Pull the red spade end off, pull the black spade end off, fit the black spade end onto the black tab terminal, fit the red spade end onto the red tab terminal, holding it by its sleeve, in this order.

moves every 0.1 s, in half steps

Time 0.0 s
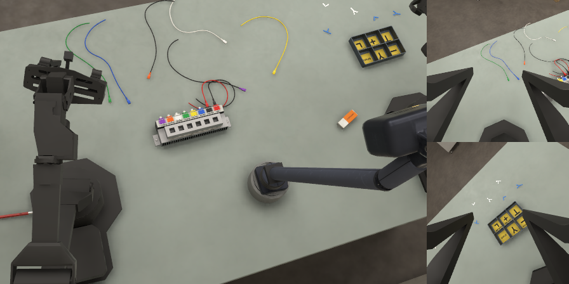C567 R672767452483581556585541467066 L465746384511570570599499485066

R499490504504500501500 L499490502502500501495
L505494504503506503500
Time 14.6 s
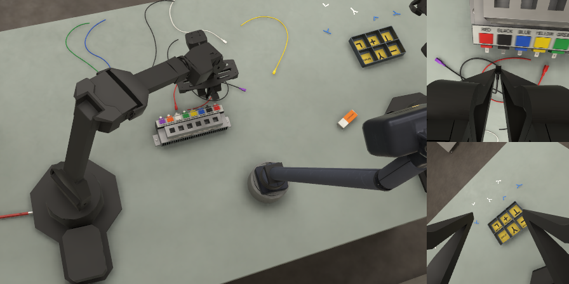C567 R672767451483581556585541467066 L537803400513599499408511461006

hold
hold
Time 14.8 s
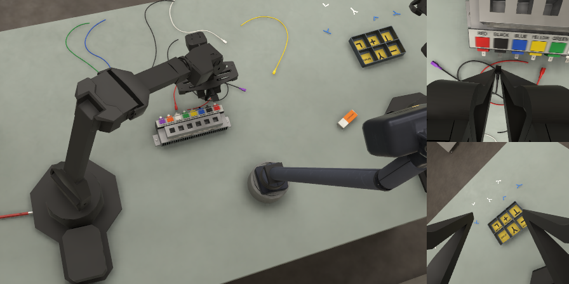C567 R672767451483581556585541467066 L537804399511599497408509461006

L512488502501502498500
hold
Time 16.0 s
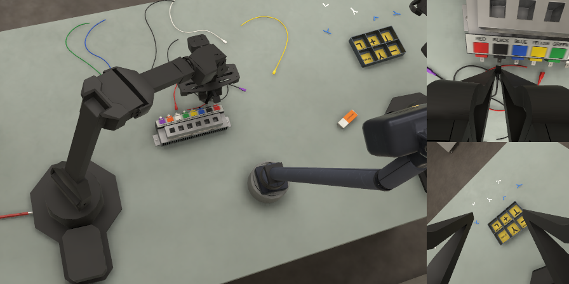C567 R672767451483581556585541467066 L537806398508599493408504461006

L516486496499502497500
L516486495
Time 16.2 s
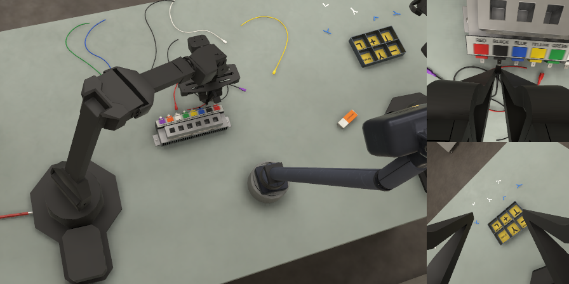C567 R672767451483581556585541467066 L537806397507599491408504461006

hold
hold
L532482466500506494500
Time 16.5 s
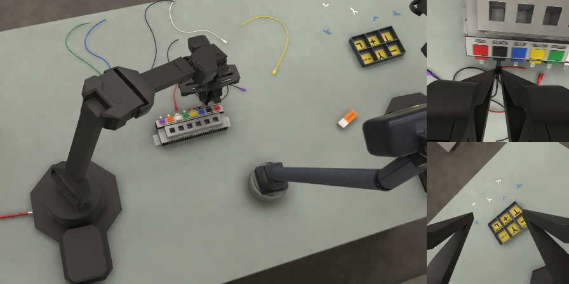C567 R672767451483581556585541467066 L537806397507599491408503461006

L548480433497508491500
L559480410492502491500
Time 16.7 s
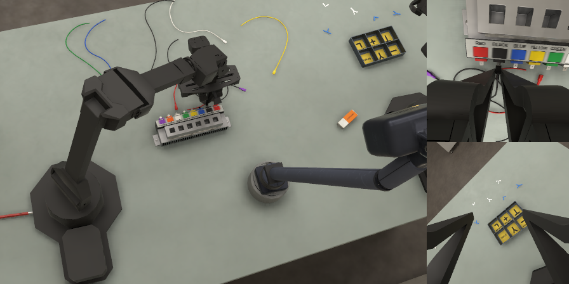C567 R672767451483581556585541467066 L538806396508599491408504460006

L566480395490500493500
L569482394490522491500
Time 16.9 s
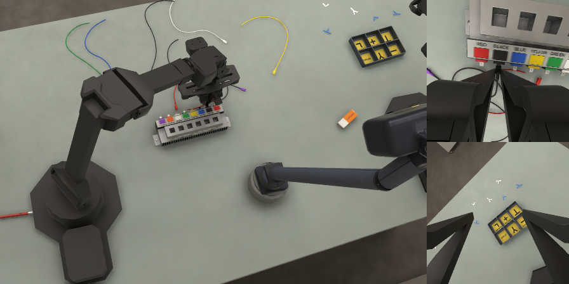C567 R672767451483581556585541467066 L537806396508599491411503455006

L568482395491544489500
L568482395490532491500
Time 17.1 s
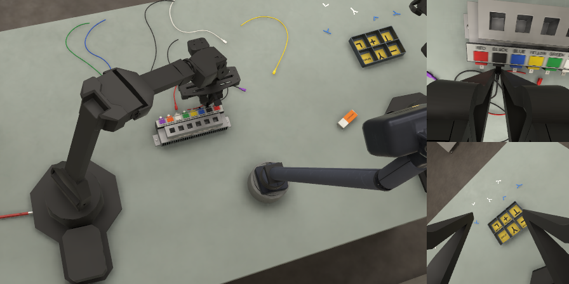C567 R672767451483581556585541467066 L538806395508599491408504462007

L566482401489506495500
L564482401490514493500
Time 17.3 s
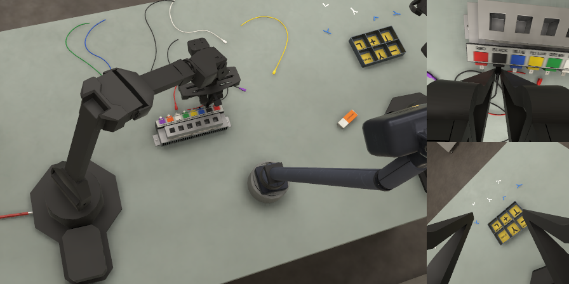C567 R672767451483581556585541467066 L538806395508599491409504460007

L564482401492538491500
L564482401493538489500
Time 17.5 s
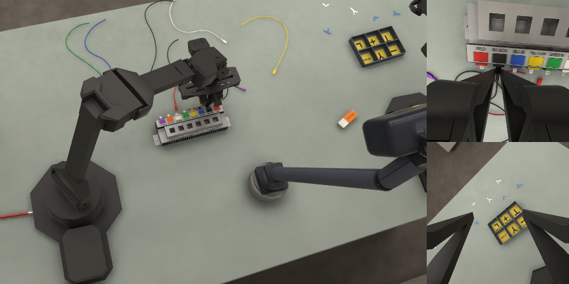C567 R672767451483581556585541467066 L538806395508599491407505463007

L559482411492520493500
L530486463497502497500
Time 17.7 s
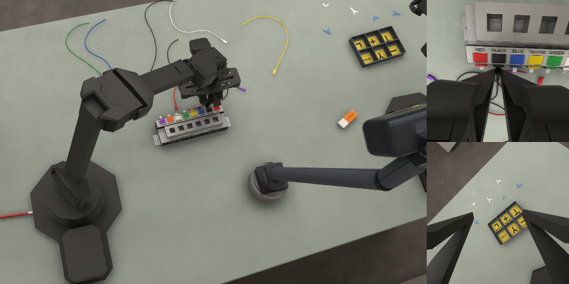C567 R672767451483581556585541467066 L538806395509599491407505463007

L501490517504494499500
L494490527506496500500
L493490529
